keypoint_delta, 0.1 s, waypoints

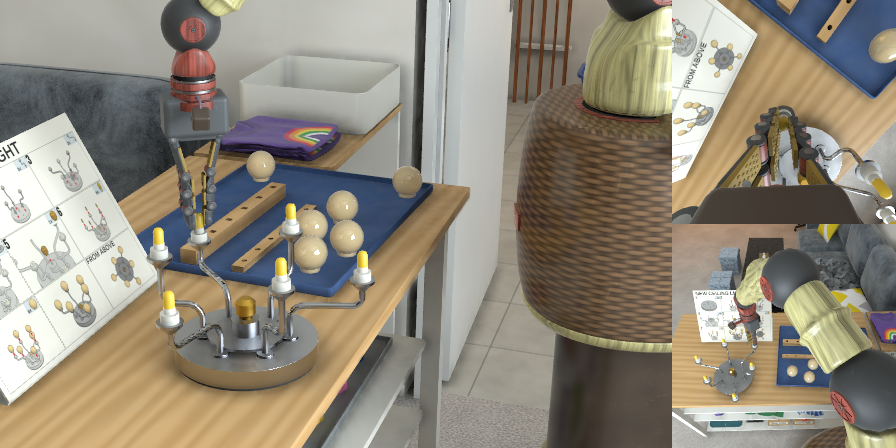R -199 580 1536, 0 100 1, 96 0 27, 11. Base. Camera 1602, 0 36 93, 100 0 0

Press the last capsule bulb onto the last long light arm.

R500501499511499501491499495 B501501500
